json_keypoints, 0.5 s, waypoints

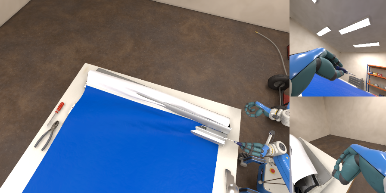R 694 -41 137, 64 33 -69, 47 -88 1, 0, tips 18 37 106, 19 53 107, 6 44 68. L 701 219 220, 99 9 -8, 2 -77 -64, 7, tips 14 -36 124, 24 -59 125, 6 -58 125. Base. Camera 1073 708 1161, 19 -49 -85, -91 -41 4
{"right": {"points": [616.7, -80.8, 220.5, 688.9, -31.9, 137.4, 698.3, -49.5, 137.6], "thumb": [18.1, 36.7, 106.0], "index": [19.0, 52.9, 107.4], "middle": [6.4, 43.5, 68.2]}, "left": {"points": [581.9, 208.2, 230.2, 701.2, 208.8, 211.2, 700.7, 229.9, 228.7], "thumb": [14.4, -35.9, 124.1], "index": [23.7, -58.7, 124.9], "middle": [6.3, -57.8, 124.9]}, "base": [0.0, 0.0, 0.000]}

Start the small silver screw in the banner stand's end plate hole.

{"right": {"points": [613.3, -39.7, 136.0, 701.8, -13.2, 58.8, 705.5, -32.8, 58.9], "thumb": [18.0, 37.7, 105.7], "index": [19.1, 51.8, 106.8], "middle": [6.3, 43.5, 68.9]}, "left": {"points": [537.9, 268.2, 233.5, 654.9, 279.1, 207.1, 653.7, 296.6, 216.6], "thumb": [15.5, -46.1, 121.0], "index": [22.1, -51.8, 122.6], "middle": [6.6, -54.5, 124.0]}}
